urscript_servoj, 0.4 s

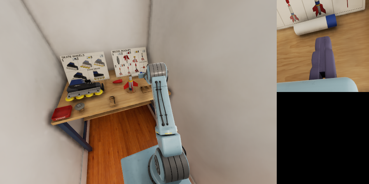R joints 11 50 -9 87 -17 -42 -143, 809 -170 110, 97 -3 -26, -3 -100 0, 0. Torso joints 382. Camera 19 158 616, 70 -24 -67, -32 -95 0
servoj([0.1842, 0.8747, -0.1613, 1.5103, -0.2935, -0.7308, -2.4943])
rq_move(255)
set_torso([0.382])

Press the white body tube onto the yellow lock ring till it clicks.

servoj([0.1586, 1.0982, -0.1009, 1.0566, -0.5214, -0.4744, -2.3895])
